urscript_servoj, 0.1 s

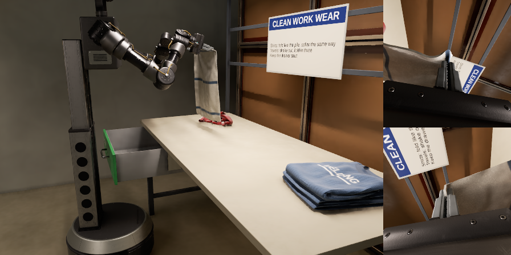R joints 48 6 -27 111 -39 -80 -29, 671 -60 1344, 92 22 -32, -31 -8 -95, 3. L joints 53 30 -53 128 24 -94 125, 621 184 1344, 95 0 -32, 32 0 95, 3. Torso joints 945. Base. Camera 261 -1898 1340, 15 96 -24, 99 -16 -1
servoj([0.8400, 0.1014, -0.4690, 1.9449, -0.6804, -1.4042, -0.5047]) # right
rq_move(248) # right
servoj([0.9199, 0.5198, -0.9246, 2.2336, 0.4131, -1.6371, 2.1776]) # left
rq_move(247) # left
set_torso([0.945])
set_base([0.000, 0.000, 0.0000])

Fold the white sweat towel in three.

servoj([0.8401, 0.1022, -0.4691, 1.9457, -0.6812, -1.4042, -0.5058]) # right
rq_move(255) # right
servoj([0.9207, 0.5203, -0.9251, 2.2340, 0.4129, -1.6384, 2.1813]) # left
rq_move(255) # left
set_base([0.000, 0.000, -0.0001])
